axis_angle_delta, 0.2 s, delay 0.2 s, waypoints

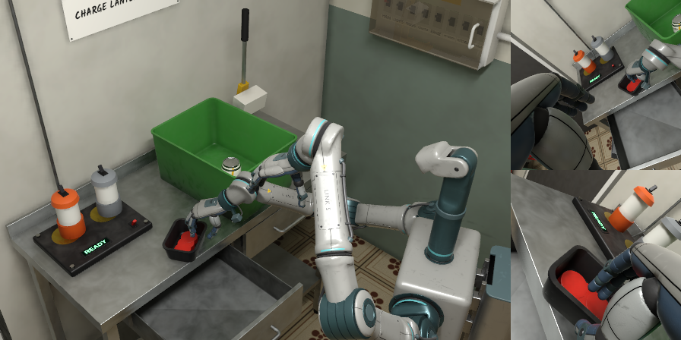R 716 -46 975, 15 6 -99, 95 28 16, 35, tips 15 23 122, 21 73 123, 4 72 123, -12 73 119, -28 75 108. L 417 116 1346, 0 0 -100, -98 21 0, 93, tips 15 10 122, 21 -103 119, 4 -105 123, -13 -106 119, -28 -102 98. Camera 72 1112 2205, 30 -74 -60, -93 -37 0

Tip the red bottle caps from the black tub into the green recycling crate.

right position: 0.6 0.1 -3.5; rotation: -0.51 0.60 -0.62 0.3; gripper: 3.5; thumb: 0.0 0.0 0.0; index: 0.0 0.1 0.0; middle: 0.0 0.0 0.0; ring: 0.0 0.0 0.0
left position: 0.0 0.0 0.0
